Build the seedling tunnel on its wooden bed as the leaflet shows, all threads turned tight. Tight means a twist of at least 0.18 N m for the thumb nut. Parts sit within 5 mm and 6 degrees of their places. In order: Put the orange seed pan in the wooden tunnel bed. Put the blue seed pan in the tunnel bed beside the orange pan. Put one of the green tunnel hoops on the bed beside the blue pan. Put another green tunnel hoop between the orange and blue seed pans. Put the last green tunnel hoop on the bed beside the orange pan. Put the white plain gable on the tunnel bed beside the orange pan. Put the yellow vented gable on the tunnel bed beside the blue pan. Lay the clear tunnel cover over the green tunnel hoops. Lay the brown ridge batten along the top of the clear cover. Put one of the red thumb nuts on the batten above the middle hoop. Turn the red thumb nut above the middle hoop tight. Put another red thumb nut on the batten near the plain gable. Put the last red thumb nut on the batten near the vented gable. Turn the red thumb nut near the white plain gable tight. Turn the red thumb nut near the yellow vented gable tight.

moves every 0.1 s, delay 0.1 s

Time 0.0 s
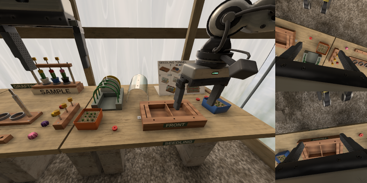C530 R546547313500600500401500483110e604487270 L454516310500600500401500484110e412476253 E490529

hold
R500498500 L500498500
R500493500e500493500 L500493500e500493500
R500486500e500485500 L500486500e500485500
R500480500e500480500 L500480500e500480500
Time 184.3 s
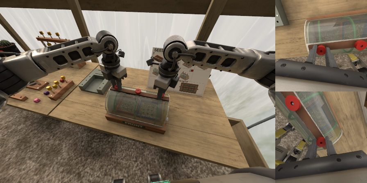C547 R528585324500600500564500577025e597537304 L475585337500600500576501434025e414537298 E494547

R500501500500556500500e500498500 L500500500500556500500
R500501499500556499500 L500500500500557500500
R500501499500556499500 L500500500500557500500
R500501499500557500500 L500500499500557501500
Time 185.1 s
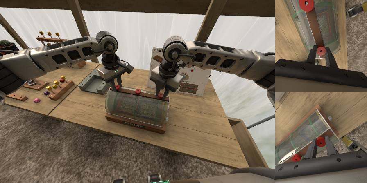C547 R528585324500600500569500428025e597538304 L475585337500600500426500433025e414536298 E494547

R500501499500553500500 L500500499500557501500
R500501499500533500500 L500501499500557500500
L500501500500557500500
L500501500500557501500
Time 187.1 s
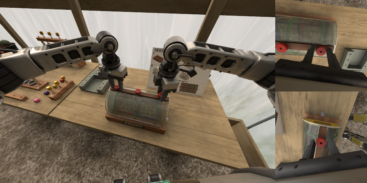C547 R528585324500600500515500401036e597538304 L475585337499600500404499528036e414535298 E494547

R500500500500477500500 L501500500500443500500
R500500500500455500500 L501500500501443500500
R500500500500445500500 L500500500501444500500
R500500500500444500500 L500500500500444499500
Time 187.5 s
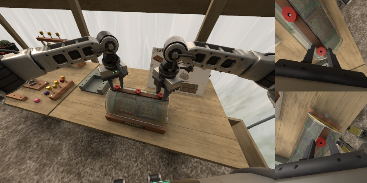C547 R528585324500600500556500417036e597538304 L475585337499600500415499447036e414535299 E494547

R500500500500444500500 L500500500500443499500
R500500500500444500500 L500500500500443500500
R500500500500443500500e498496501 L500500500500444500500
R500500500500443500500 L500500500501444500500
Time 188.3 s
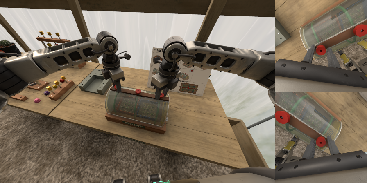C547 R528585324500600500575500566036e597537304 L475586337499600500563501423036e414537298 E494547

R500500500500444500500 L500500500500444500500
R500500500500444500500e500497500 L500500500500444500500
R500500500500444500500 L500500500500443500500
R500500500500444500500 L500500500500443500500
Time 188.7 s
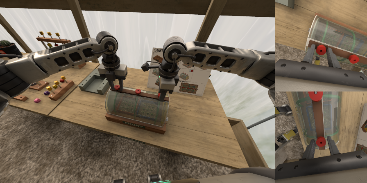C547 R528586324500600500501500600036e597537304 L475586337500600500600500496036e414539298 E494547

R500500500500443500500 L500501500500444500500
R500500500499443500500 L500500500500444500500
R500500500499444500500 L500500500500443500500
R500500500500444500500 L501500500500443500500
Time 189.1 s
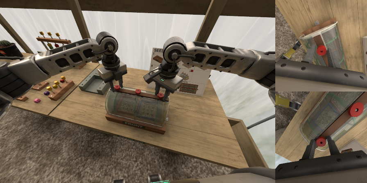C547 R528586324500600500426501567036e597537304 L475586337500600500569500572036e415540298 E494547

R500500500500443500500e501497500 L501500500500444500500
R500500500500443500500 L500500500500448500500
R500500500500444500500 L499500500500467500500
R500500500500444500500 L500500500500488500500
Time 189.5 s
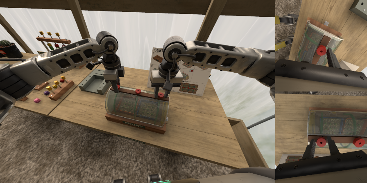C547 R528585324500600500401500489036e597536304 L475585337500600500499500600036e415542298 E494547

R500500500500444500500
R500500500500447500485 L500500500500500500485
R500500500500467500500 L500500500
R500500500500488500500
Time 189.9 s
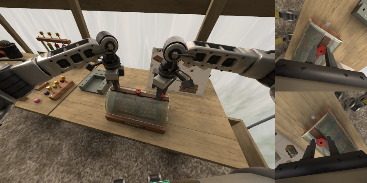C547 R528585324500600500437500422025e597536304 L475586337500600500494500600025e415542298 E494547

hold
R500500500500504499500 L500500500500500500495
R500500500500524500495e498496501
R500500500500545500500 Le499496500
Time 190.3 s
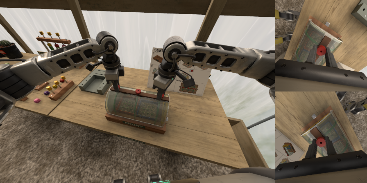C547 R528585324500600500436500423025e597536304 L475586337500600500494500600025e415542298 E494547

R500500500500555500500
R500500500500556500500 L500500500500504500500
R500500500500556500500 L500500499500524500500
R500500500500557500500 L500500500500545500500
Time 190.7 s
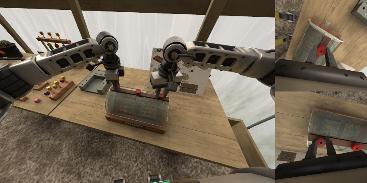C547 R528586324500600500400500504025e597536304 L475586337500600500509500600025e415541298 E494547

R500500499500557500500 L500500500500554500500
R500500499500556500500 L500500500500556500500
R500500500500556500500 L500500499500557500500
R500500500500557500500 L500500499500557500500
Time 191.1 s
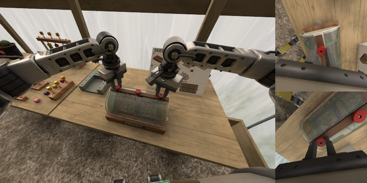C547 R528586324500600500429500570025e597537304 L475586337499600500572500569025e415540298 E494547

R500500500500557500500e500499500 L500500500500556500500
R500500500500556500500 L500500500500556500500
R500500500500556500500 L500500500500557500500
R500500500500557500500 L500500500500557500500
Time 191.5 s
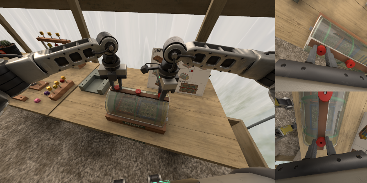C547 R528586324500600500505500600025e597537304 L475586337499600500600501492025e415538298 E494547

R500500500500557500500 L500500500500556500500
R500501500500557500500 L500500500500556500500
R500501500500557500500e500499500 L500500499500557500500
R500501500500556500500 L500500500500557500500
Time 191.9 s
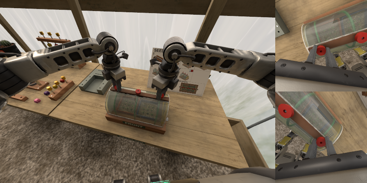C547 R528586324500600500579500562025e597538304 L475586337500600501560501420025e414537298 E494547

R500501500500556500500 L500500500499556500500
R500501500500557499500 L500500500499556501500
R500501500500557499500 L500500499500557501500
R500501500500557500500 L500500499500557500500
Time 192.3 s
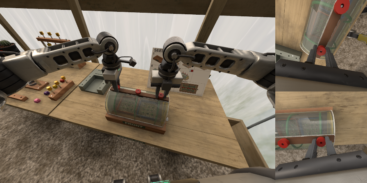C547 R528586324500600500598500482025e597538304 L475586337499600500480500402025e414536298 E494547

R501501500500556500500e500498500 L500500500499556500500
R501501500500556500500 L500500500499556501500
R500501500500557500500 L500500500500557501500
R500501500500553499500 L500500500500557500500
